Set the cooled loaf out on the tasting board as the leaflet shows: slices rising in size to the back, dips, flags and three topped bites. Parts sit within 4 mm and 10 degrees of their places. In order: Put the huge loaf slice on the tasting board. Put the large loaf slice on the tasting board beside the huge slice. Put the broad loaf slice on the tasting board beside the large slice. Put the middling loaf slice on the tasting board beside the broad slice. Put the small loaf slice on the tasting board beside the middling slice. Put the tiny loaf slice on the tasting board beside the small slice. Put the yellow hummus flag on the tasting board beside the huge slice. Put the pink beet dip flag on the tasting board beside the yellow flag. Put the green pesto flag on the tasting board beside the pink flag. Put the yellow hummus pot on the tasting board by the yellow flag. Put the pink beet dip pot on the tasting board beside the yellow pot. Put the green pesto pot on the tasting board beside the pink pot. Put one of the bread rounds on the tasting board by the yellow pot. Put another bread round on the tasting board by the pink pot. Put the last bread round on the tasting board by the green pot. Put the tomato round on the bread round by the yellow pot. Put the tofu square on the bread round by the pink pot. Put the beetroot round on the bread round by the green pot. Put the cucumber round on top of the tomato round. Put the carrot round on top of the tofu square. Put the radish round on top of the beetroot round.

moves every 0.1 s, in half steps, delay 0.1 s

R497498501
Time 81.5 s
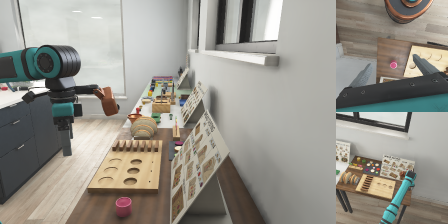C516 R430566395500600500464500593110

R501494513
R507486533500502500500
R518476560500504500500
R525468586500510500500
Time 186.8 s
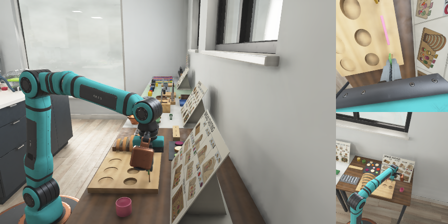C516 R483611439500600500600500499016

R498498500500500502540
R498498502500500500519
hold
hold
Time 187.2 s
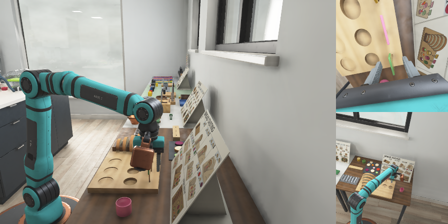C516 R483611439500600500600500499057

R498492502
R500474506
R504450514
R516424536502500500500
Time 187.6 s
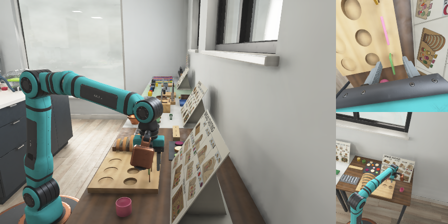C516 R484608440500600500600500499057

R528410562504500500500
R543414590506500500500
R553424610506500500500
R558440622508500500500
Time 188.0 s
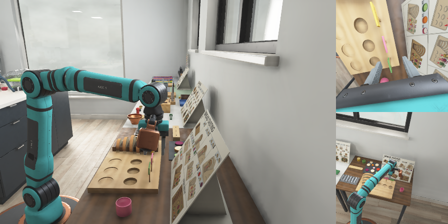C516 R490595452500600502600500499057

R560452628508500500500
R564464632508500500500
R564472634508500500500
R566478634508500498500
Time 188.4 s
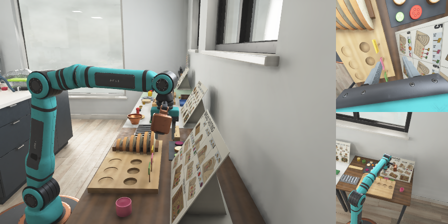C516 R500588472500600506600501499057

R565482636508500498500
R565486636510500498500
R565490636510500500500
R567494637510500500500
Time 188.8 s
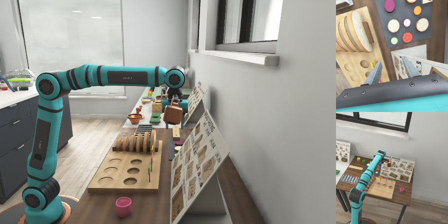C516 R511586493500600510600500499057

R566494637508500500500
R566496637508500500500
R566498637508500500500
R568502637508500498500
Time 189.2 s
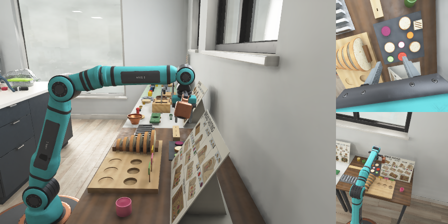C516 R522585515499599513600501499057

R567504637508500498500
R567506636508500498500
R567508636510500500500
R566510636510500500500
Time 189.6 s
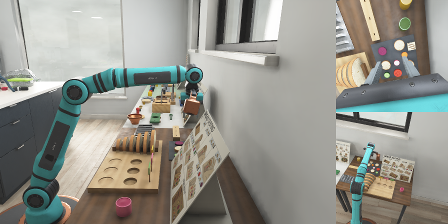C516 R533587536500599517600500499057

R566514636508500498500
R564520636508500498500
R564526634508500498500
R561534630508500500500
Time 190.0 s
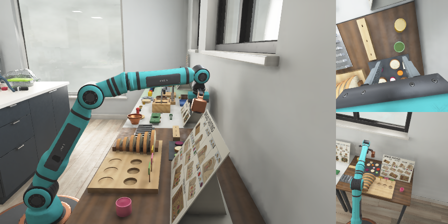C516 R544590558500598521600500499057

R561544626508500500500
R556560616508500500500
R548574600
R533576572
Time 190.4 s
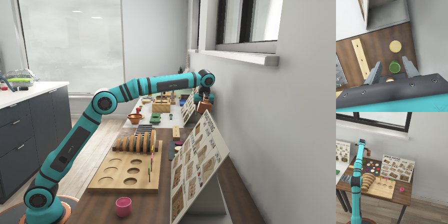C516 R553599577499597525600501499057

R518568543
R507544520502500498500
hold
hold
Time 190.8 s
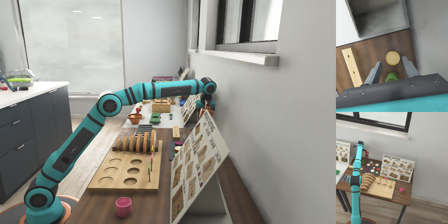C516 R556608582500597526600500499057

hold
R498498500
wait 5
R496512500500490500505
R496528500500482500500
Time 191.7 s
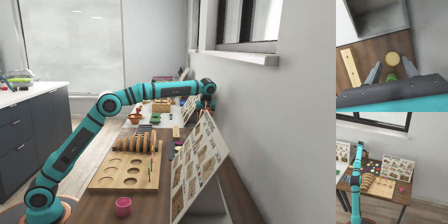C516 R556608582500597526600500499057

R496548500500482500500
R496560500
R496558500
R498548500
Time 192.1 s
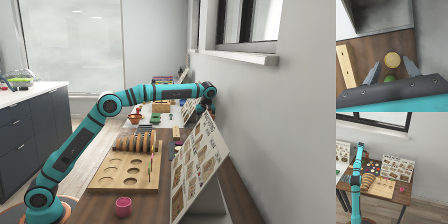C516 R556616582498597526600500508062

R498538500
R498530500
R498520500
hold
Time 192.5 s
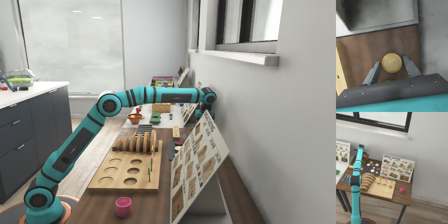C516 R556622582498597526600500508062

hold
hold
hold
R498498500500500500483
hold
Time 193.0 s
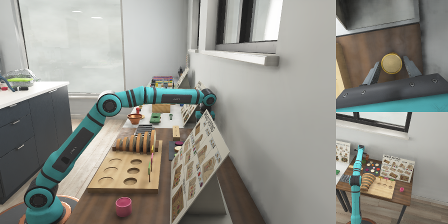C516 R556623582498597526600500508062

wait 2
R498494502
R498480502500500500495
R498460500
R494432497
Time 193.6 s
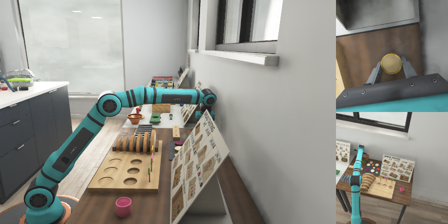C516 R556623582498597526600500508049

R493414493
R487412488
R486424486
R487450488
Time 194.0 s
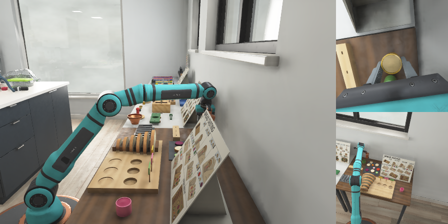C516 R555610581498597526600500508049

R491472493
hold
hold
hold
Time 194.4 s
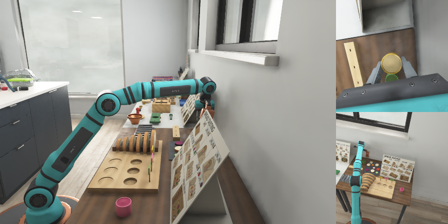C516 R554606580498597526600500508049

R493474495
R484452484
R463432461
R440426435
R421434413
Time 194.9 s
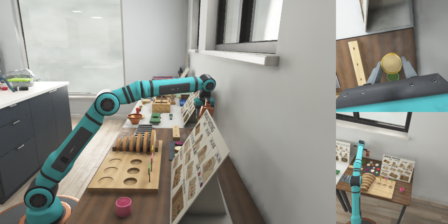C516 R551600577498597526600500508049

R409444397
R404460392
R402470390
R400478387
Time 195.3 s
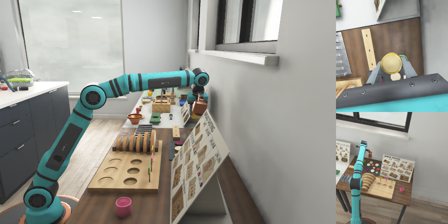C516 R537591561498596526600500508049

R400482387
R400486388
R398488387
R398492387
